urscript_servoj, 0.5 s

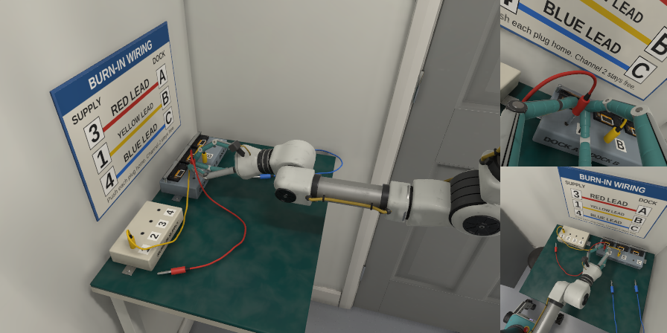R joints 1 13 2 85 -1 -14 104, 680 -419 89, 95 -12 -30, -12 -99 1, 7, tips 0 -15 199, 4 5 197, -5 5 197. Torso joints 505. Base. Camera 319 288 669, 22 -76 -60, -96 -28 0
servoj([0.0110, 0.2232, 0.0434, 1.4749, -0.0258, -0.2364, 1.8214])
rq_move(245)
set_thumb([0.000, -0.015, 0.199])
set_index([0.004, 0.005, 0.197])
set_middle([-0.005, 0.005, 0.197])
set_torso([0.505])
set_base([0.000, 0.000, 0.0000])

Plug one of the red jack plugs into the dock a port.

servoj([0.0187, 0.2148, 0.0465, 1.4343, -0.0218, -0.2033, 1.8085])
rq_move(241)
set_thumb([0.000, 0.005, 0.191])
set_index([-0.012, -0.007, 0.188])
set_middle([0.012, -0.007, 0.189])
set_base([0.000, 0.000, -0.0002])
